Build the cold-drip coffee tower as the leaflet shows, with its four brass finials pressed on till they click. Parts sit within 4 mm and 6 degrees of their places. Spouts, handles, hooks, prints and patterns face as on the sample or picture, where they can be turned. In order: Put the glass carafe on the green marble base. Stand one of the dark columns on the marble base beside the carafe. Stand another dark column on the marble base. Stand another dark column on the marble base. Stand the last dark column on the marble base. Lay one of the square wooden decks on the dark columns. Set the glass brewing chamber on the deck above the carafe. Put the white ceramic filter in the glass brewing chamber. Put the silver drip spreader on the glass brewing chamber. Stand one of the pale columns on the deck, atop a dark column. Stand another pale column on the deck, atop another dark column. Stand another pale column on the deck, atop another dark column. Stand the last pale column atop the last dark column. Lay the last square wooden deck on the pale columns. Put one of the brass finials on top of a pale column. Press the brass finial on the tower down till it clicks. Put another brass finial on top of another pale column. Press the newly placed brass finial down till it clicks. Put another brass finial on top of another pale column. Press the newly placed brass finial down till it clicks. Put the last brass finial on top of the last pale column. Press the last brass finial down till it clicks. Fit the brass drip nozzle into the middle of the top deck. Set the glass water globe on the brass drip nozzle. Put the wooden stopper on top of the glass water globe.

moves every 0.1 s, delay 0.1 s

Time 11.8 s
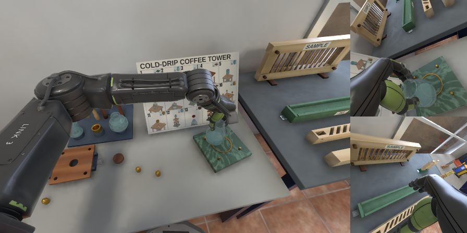C549 R631551355500600500566500575096t515488623i521606624m504606625r487607622l472604602e622547274 L542609338499600500413499450037t516480624i523428625m506428625r490457556l478458551e445559318

L509512499500501499500t500487498i500506499m500506499
Lt501485497i499507498m500507498
L499500499i499507499
Lt501487498
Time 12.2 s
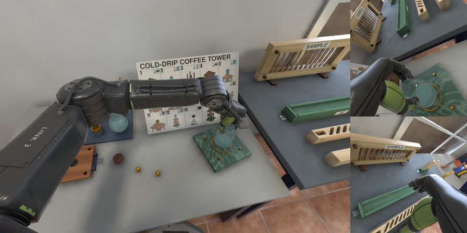C549 R630551355500600500566500575096t515488623i521606624m504606625r487607622l472604602e622547274 L546613338500600500412500452036t515479624i524428625m506428625r490457556l478458551e448562317

Li499506499
L498502499501500500500e501497500
L497508497502500501500t501489498i499505499m500505499
L497511497t501490498
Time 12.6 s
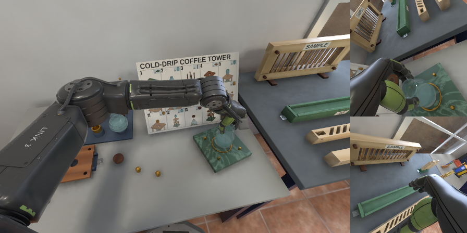C549 R630552355500600500566500575096t515488623i521606624m504606625r487607622l472604602e623547274 L546615338500600501412500452036t515479625i524428625m506428625r490457556l478458551e448562317

L498513498501500500500t501491498i499504499
L499508499
L499503499
Lt501488498i500505499
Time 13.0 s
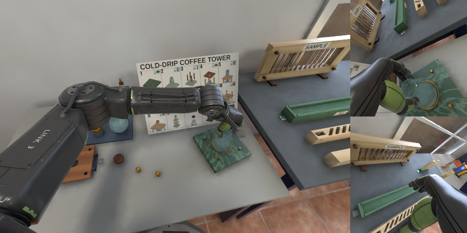C549 R631552355500600500566500575096t515488623i521606624m504606625r487607622l472604602e623547274 L546619338499600502412501452037t515480624i523428625m506428625r490457556l478458551e448564317

Lt501484497i499507499m500507498
Lt501483497i499508499m500508498
Lt500491499i499504500m500504499
L499499499t500501500i500500499m500500501
Lt500503500i500498500m500498500
L498498499t500504500i500496500m500496500
L498493498t500506500i500493500m500493499r500501502l500501501
L499485499t500504500r500503503l501503503
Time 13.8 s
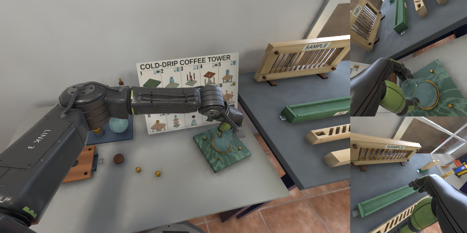C549 R631552355500600500566500575096t515488623i521606624m504606625r487607622l472604602e623547274 L546619338499600502412500452042t515482624i524426625m506426626r490457556l478458551e448564317

L496477500i500497500m500497500r500501505l501502505
L490470502500499500500r500501503
L479468506500498500500r500500502l500500502
L464473512500497500500r500501505l500500503
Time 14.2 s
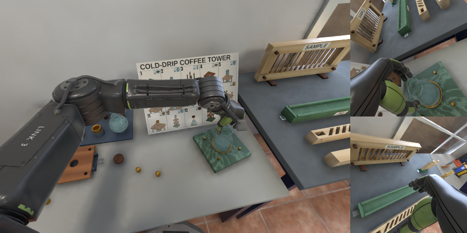C549 R630552355500600500566500575096t515488623i521606624m504606625r487607622l472604602e622547274 L543609339499600502413500451051t515486624i524420625m506420625r490459561l479461555e443558318

L453480516500496500500e459489498
L447486518499495500500l500500503e456492495
L447489518499495500500e459494493
L448491518500495500500r500500501e461494491
